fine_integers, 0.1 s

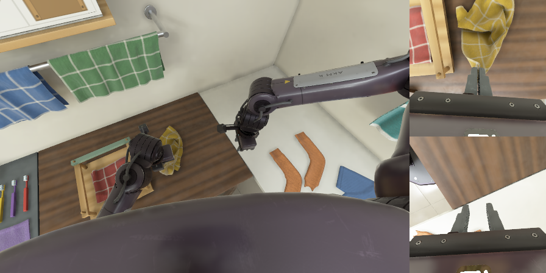R 403 -188 953, 9 0 -100, 100 1 9, 31. L 371 123 952, 20 4 -98, 18 -98 0, 2. Base. Head -8 60. Camera 121 -10 1548, 49 -7 -87, -14 -99 0
40342,-18802,95263,21675,21874,1015,3067,37106,12306,95165,-30893,-2858,-3239,195,0,0,0,-1384,10488

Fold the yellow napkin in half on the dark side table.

40352,-18831,97303,21674,21867,1004,3067,37084,12260,97205,-30892,-2847,-3235,293,5,5,-3,-1384,10486
